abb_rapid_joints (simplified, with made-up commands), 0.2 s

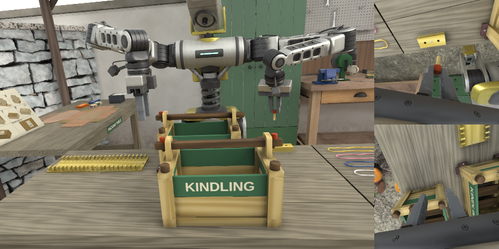R joints 113 38 -113 89 -72 82 -43, 490 -200 256, 0 0 -100, -100 1 0, 37. L joints 99 65 -108 137 -78 95 -133, 227 249 187, -35 13 -93, -41 -91 2, 14. Torso joints 458. Base. Camera 1173 2 433, -95 -10 -30, -9 99 -7
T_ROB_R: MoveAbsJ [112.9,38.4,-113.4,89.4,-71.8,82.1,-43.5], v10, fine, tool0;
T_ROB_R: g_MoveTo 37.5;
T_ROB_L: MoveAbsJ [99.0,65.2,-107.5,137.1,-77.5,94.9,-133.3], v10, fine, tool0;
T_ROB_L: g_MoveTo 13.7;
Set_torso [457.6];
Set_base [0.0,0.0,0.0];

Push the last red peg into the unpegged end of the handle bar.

T_ROB_R: MoveAbsJ [113.1,38.4,-113.2,89.3,-71.6,82.4,-43.6], v10, fine, tool0;
T_ROB_L: MoveAbsJ [104.1,52.9,-104.5,136.7,-72.6,96.5,-138.0], v300, fine, tool0;
T_ROB_L: g_MoveTo 0.0;
Set_torso [454.7];
Set_base [-0.2,0.0,0.0];
